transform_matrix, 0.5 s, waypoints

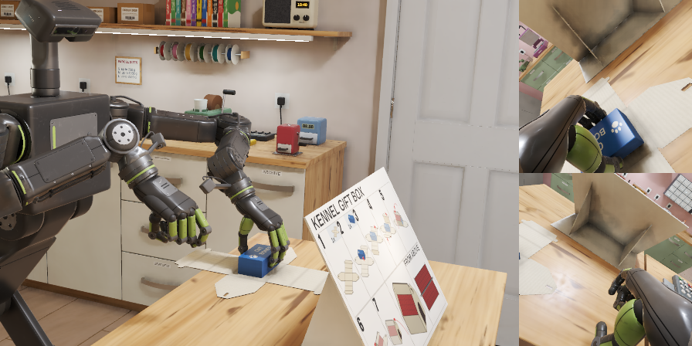R 485 -193 132, 0 13 -99, 100 -2 0, 29, tips 16 17 107, 16 77 107, 6 44 75, -10 40 66, -22 39 60. L 531 82 30, 0 0 -100, -100 10 0, 53, tips 15 -8 124, 21 -76 125, 4 -75 125, -12 -74 121, -27 -73 109. Base. Camera 1065 -1198 529, -38 90 -22, 92 40 3
right matrix: 0.017 1.000 0.001 0.485 0.991 -0.017 0.132 -0.193 0.132 -0.002 -0.991 0.132; gripper: 0.029; thumb: 0.016 0.017 0.107; index: 0.016 0.077 0.107; middle: 0.006 0.044 0.075; ring: -0.010 0.040 0.066; little: -0.022 0.039 0.060
left matrix: -0.098 -0.995 0.003 0.531 -0.995 0.098 -0.003 0.082 0.002 -0.004 -1.000 0.030; gripper: 0.053; thumb: 0.015 -0.008 0.124; index: 0.021 -0.076 0.125; middle: 0.004 -0.075 0.125; ring: -0.012 -0.074 0.121; little: -0.027 -0.073 0.109
base: 0.000 0.000 0.000

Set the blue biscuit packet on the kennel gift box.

right matrix: 0.017 1.000 0.002 0.485 0.991 -0.017 0.132 -0.193 0.132 0.000 -0.991 0.132; thumb: 0.016 0.016 0.107; ring: -0.010 0.040 0.067; little: -0.021 0.040 0.060
left matrix: -0.097 -0.995 0.004 0.531 -0.995 0.097 -0.003 0.082 0.003 -0.005 -1.000 0.029; gripper: 0.075; thumb: 0.015 0.005 0.124; index: 0.021 -0.094 0.126; middle: 0.004 -0.094 0.126; ring: -0.012 -0.092 0.122; little: -0.027 -0.093 0.107
